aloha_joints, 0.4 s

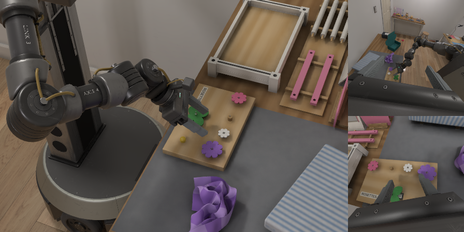R joints 55 54 -90 121 -22 -50 -84, 511 -237 871, 64 23 -74, 33 -94 0, 66. L joints 100 28 -47 105 -66 26 -81, 452 -2 1402, -4 -89 -45, -100 6 -2, 110. Torso joints 791. Camera 888 -1158 1994, -30 60 -74, 92 39 -5
[1.748, 0.480, -0.824, 1.833, -1.148, 0.452, -1.414, 1.00, 0.959, 0.949, -1.568, 2.104, -0.387, -0.880, -1.463, 0.60, 0.791]

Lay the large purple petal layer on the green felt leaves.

[1.748, 0.480, -0.824, 1.833, -1.148, 0.452, -1.413, 1.00, 1.005, 0.878, -1.543, 2.059, -0.630, -1.063, -1.049, 0.60, 0.791]
